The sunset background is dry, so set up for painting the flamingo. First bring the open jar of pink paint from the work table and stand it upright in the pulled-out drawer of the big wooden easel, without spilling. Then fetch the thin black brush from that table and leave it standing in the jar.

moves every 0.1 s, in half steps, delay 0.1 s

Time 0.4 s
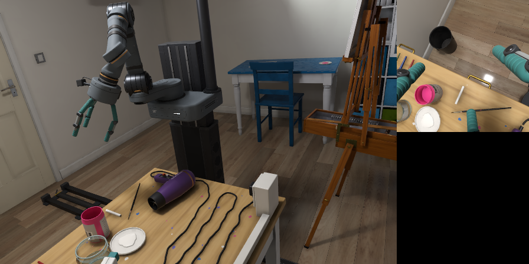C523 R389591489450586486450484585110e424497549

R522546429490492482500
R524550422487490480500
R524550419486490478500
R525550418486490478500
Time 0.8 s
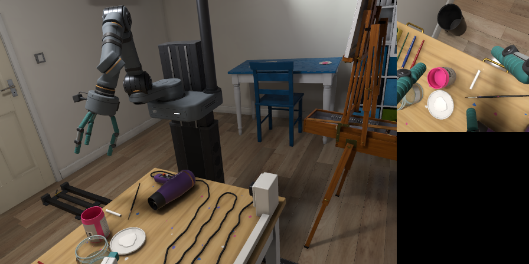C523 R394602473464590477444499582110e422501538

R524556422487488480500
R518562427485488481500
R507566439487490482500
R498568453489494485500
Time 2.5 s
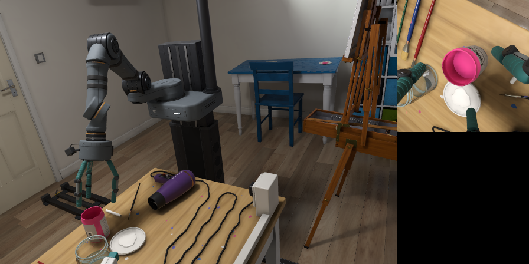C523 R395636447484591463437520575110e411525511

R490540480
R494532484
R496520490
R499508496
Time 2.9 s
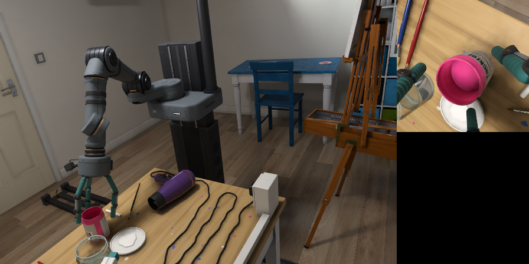C523 R393645444484592463437520575110e410531507

R499500499
hold
R500500500500500500482
R500500500
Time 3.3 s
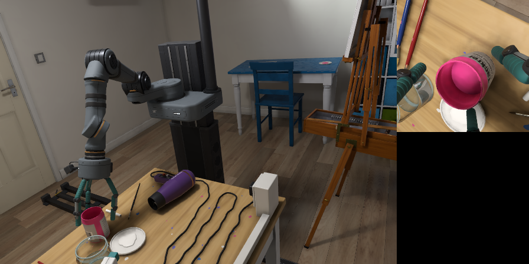C523 R393645443484591462437520575110e410532507

R500500497500500500460
R500500497500500500462
hold
hold
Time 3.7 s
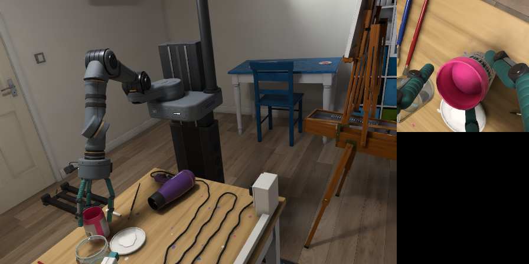C523 R393645443484591462437520575081e410532506

hold
hold
hold
hold
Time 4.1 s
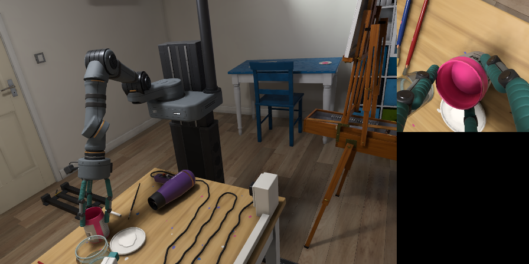C523 R393645443484591462437520575072e410532506

hold
R500488500
R500470500
R500446500
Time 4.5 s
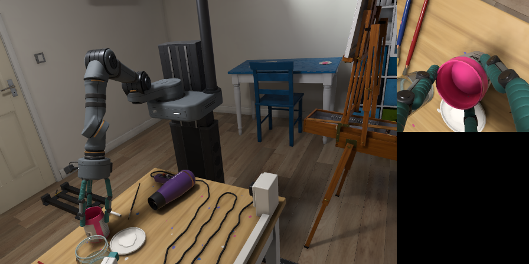C523 R393644443485591462437520575072e410529506

R500424500
R508414500
R517412501500496500500
R535416500499494501500
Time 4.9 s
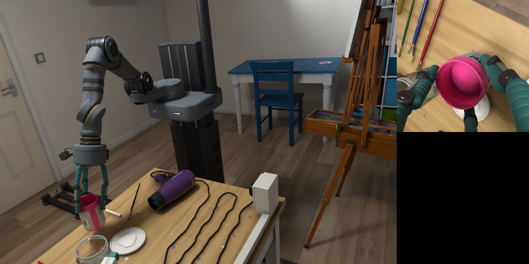C523 R394628443485591463437520575072e413518513

R555418501499492501500
R571426504500490500500
R576436504500488500500
R565452503500490500500
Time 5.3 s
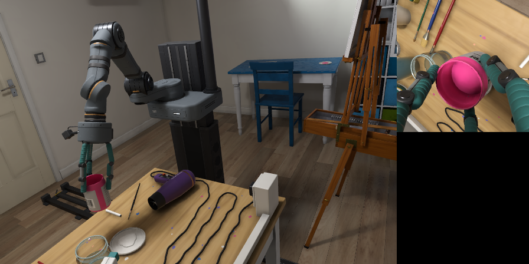C523 R406611444487591461432520571072e421509521

R545468502500492500500
R525484501
hold
hold
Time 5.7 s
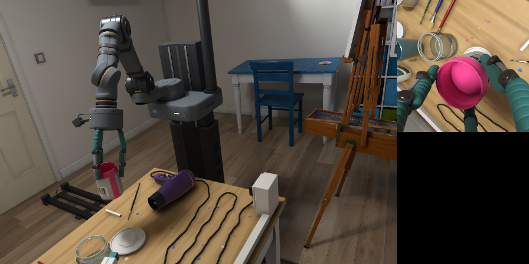C523 R415605445489591461429520567072e424507523

hold
R500498500 B500500502
B500501508
B500502515
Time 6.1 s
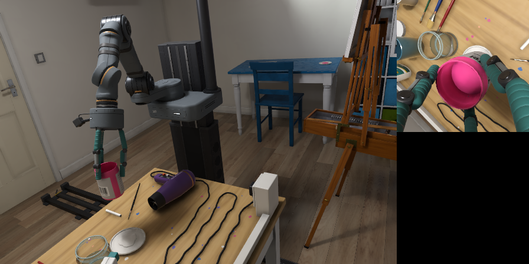C523 R416605444489591460428521567072e425507523

B500503523
B500504530
B500504537
B501505544
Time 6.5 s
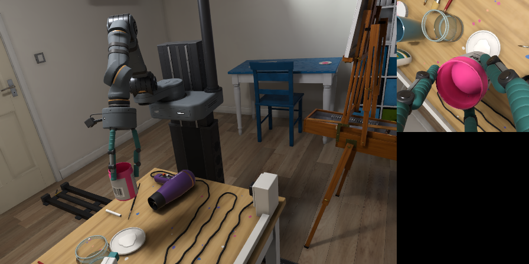C523 R432605440493591460423520560072e434507520

B501506551
B500508556
B501508561
B503509567
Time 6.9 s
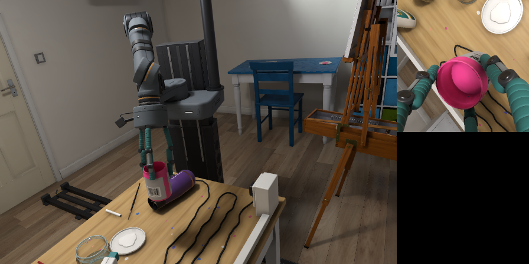C523 R463605436500591459414520546072e451507514

B503510571
B503510574
B504510578
B505510580
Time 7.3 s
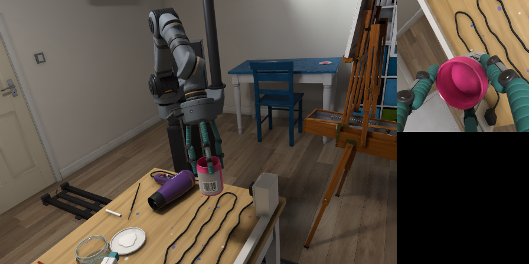C523 R504605438509591460406520526072e475507511

B506511581
B506511583
B507510583
B508509583
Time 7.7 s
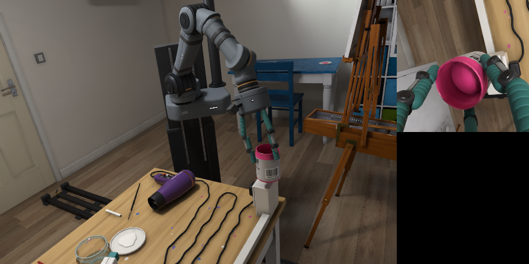C523 R549605449518591464402520501072e502507513

B508509580
B508508578
B508507576
B508506574
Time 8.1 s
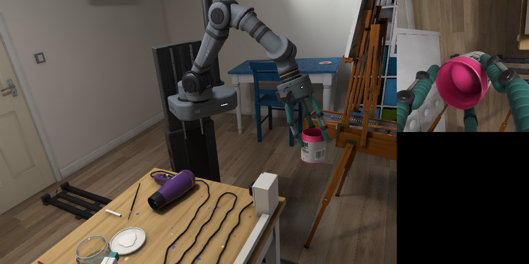C523 R586606469527591469405520478072e525507520

B508505570
B508504565
B507504560
B506503554
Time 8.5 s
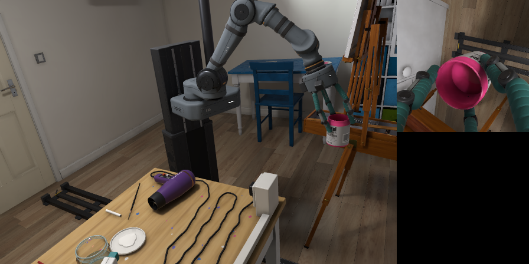C523 R612605492532591475411520459072e542507530

B506502548
B505502542
B504501535
B503501528
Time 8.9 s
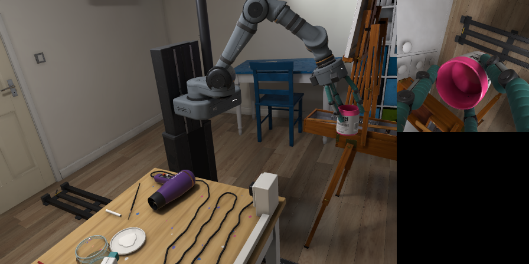C523 R626605509535591479417520448072e552507537

B502501521
B501500513
B501500506
hold
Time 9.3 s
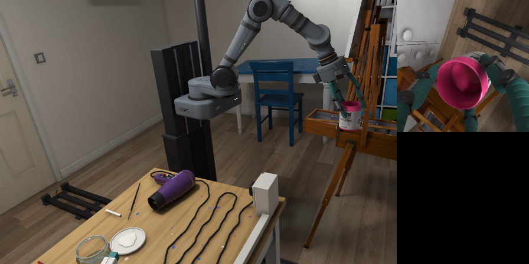C523 R630605515536591481420520444072e555507540

hold
hold
hold
R500498518500496500500
R504500540500494500500
